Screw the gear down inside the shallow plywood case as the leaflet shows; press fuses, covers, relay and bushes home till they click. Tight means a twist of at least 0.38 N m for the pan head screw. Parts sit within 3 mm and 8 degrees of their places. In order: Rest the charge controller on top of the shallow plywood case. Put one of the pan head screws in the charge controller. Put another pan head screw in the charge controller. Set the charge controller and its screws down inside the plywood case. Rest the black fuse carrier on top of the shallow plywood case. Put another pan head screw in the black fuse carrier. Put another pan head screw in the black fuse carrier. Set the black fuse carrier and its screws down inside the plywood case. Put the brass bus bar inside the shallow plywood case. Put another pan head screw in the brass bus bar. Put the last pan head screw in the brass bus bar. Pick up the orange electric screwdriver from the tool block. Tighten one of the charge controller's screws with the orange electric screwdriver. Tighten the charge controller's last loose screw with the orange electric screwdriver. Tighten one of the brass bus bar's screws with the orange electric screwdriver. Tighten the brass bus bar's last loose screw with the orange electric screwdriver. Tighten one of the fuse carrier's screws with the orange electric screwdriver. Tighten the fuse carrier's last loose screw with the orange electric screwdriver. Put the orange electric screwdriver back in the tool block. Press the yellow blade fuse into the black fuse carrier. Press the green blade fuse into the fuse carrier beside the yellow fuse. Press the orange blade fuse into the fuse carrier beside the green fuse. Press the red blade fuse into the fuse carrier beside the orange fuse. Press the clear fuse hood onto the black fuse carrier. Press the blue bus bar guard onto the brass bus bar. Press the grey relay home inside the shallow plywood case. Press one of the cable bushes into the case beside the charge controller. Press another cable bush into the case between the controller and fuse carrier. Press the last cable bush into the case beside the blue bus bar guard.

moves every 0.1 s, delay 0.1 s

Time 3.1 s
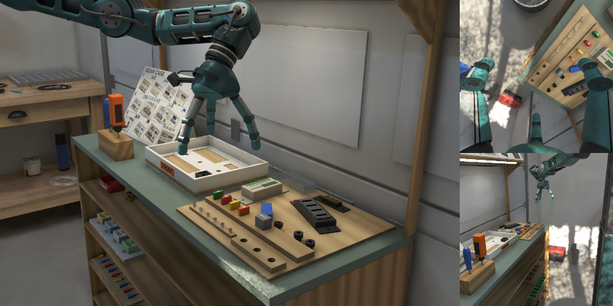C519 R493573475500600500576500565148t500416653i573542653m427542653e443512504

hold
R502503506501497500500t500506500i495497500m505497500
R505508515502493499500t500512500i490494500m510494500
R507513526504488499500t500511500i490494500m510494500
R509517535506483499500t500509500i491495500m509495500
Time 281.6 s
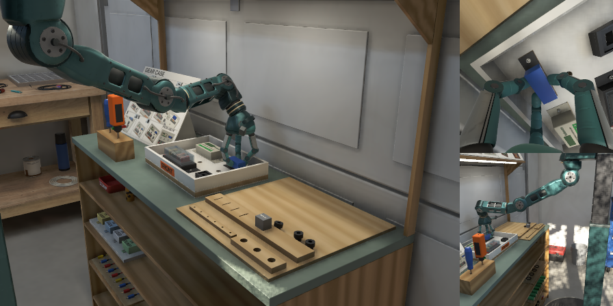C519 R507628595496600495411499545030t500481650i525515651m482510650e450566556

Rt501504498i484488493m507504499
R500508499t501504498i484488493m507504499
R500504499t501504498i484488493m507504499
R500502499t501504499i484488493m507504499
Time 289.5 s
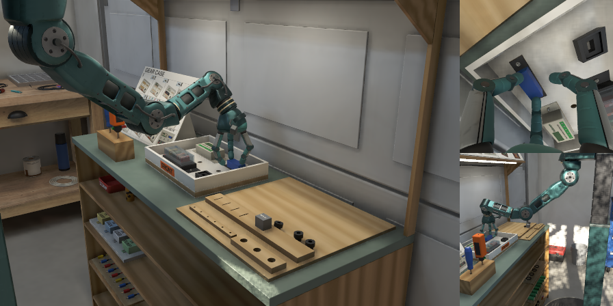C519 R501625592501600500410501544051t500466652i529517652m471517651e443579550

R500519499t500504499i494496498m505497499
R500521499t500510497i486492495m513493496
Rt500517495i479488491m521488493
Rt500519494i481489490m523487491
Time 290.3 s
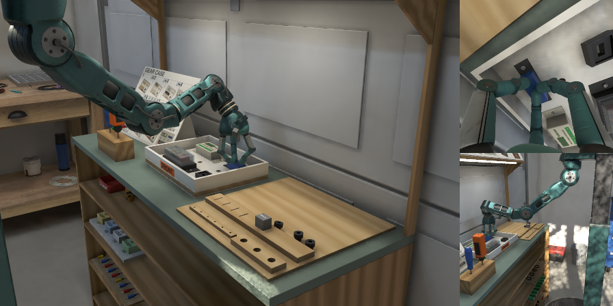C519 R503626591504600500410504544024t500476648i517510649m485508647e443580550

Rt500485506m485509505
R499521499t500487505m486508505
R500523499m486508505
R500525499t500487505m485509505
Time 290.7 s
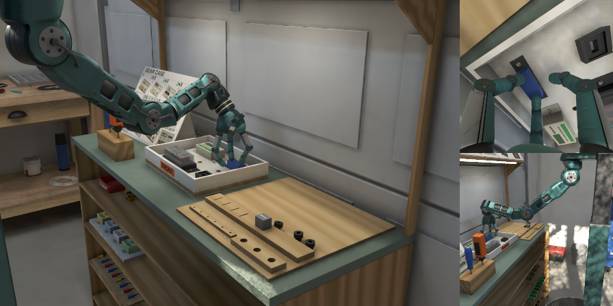C519 R501625592504600500410504544044t500469651i529517652m477513649e443580550

R499526499t500486505m484509505
R500526499t500485505m482510506
Rm481511506
Rt500484505m480512506
Rt500483505m479512506
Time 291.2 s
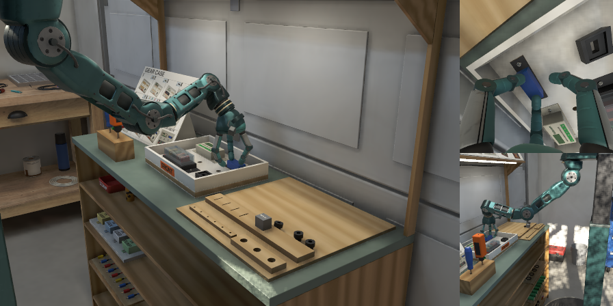C519 R501625592505600500410504544044t500469651i529517652m477514650e443580550

R500524500t500481505i501501500m476514506
R500513500t500480505m475515506
R501501499t500495503i497498500m490506505
R503492496499501504500t500504499m501500501
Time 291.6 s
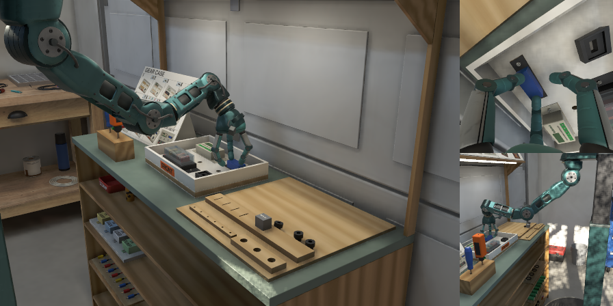C519 R501625591503600500410503544057t500459655i530517652m470518653e443580550

R504485490500502502500t500514497i496498500m506497499
R506483473500504501500t500516495i490494496m516491494
R507488457500506500500t500526489i473484486m530483484
R510493448500508500500t500506498i494496498m507496498
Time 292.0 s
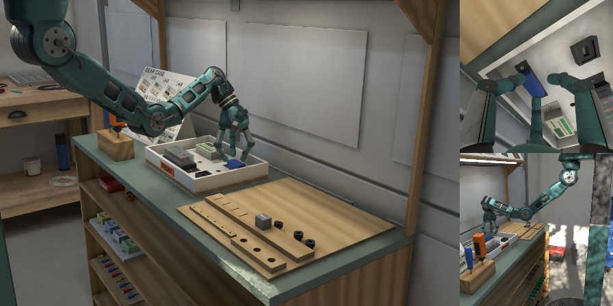C519 R503619584500600500412500548033t500475651i522513650m478513651e445583545

R512498446500508501500t500491503i508505504m491505504
R512500445499508501500
R511500446499509500500
R511500445499509500500
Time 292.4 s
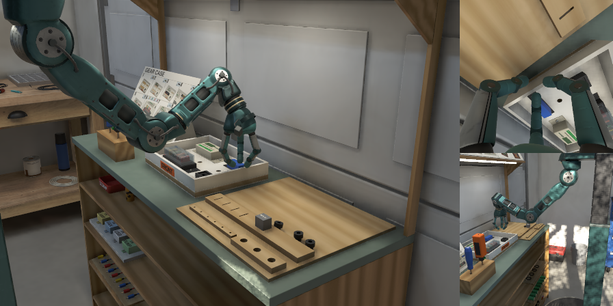C519 R508618560500600500419500558037t500472652i523513652m477513652e447589533

R511501445500508500500
R511502445500508500500
R511503445499509500500
R512503445499509500500
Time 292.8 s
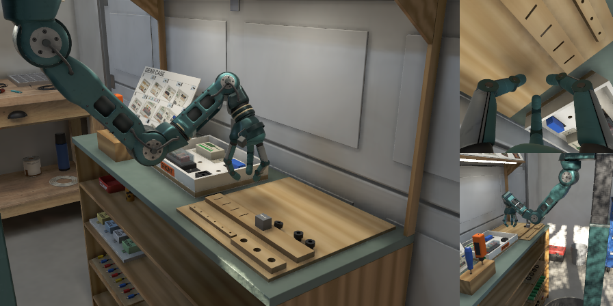C519 R513618536500600500427500568041t500471652i525514652m475514652e448593521

R511503445499508500500
R511502446500508500500
R511503447500508500500
R510503451499508500500
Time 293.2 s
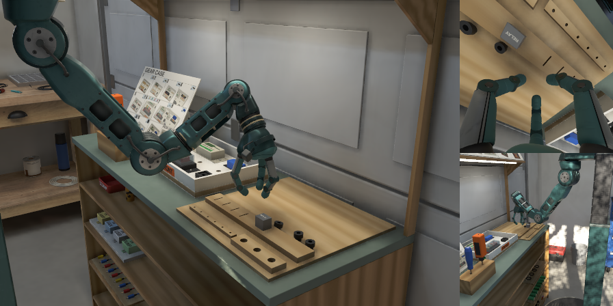C519 R518619512500600500436500577041t500471652i525514652m475514652e451593510

R509503457499507500500
R507502467499505499500
R505501477500503499500
R502501489
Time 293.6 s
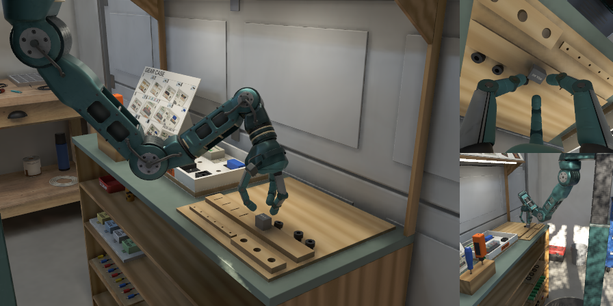C519 R521620495500600500443500582041t500471652i525514652m475514652e453593504

R500500497
R500500501499500500500
R500500501
hold
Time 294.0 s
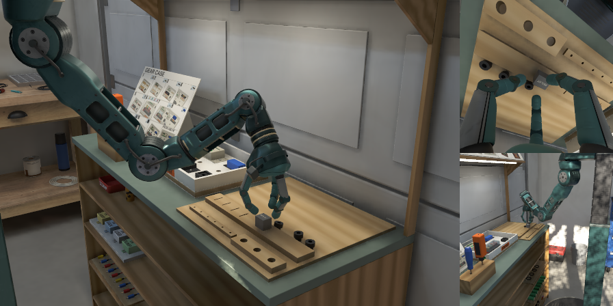C519 R522621494500600500444500583041t500471652i525514652m475514652e453593504

R500502500
R499511500
R498518500500501500500t500503500i498499500m502499500
R499518500t500504500i497498500m503498500
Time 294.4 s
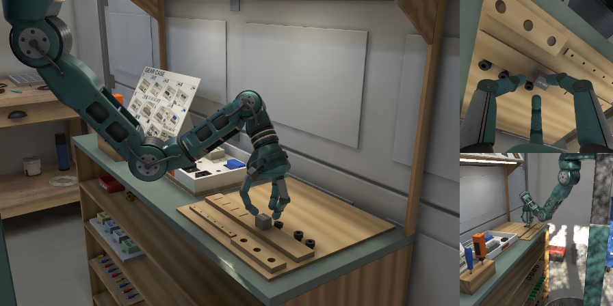C519 R521624494500600500444500583041t500471652i525514652m475514652e451594504

R499514500t500504500
R500508500t500504500i496498500m504498500
Rt500504500i497498500m503498500
R500500500t500504500i497498500m503498500
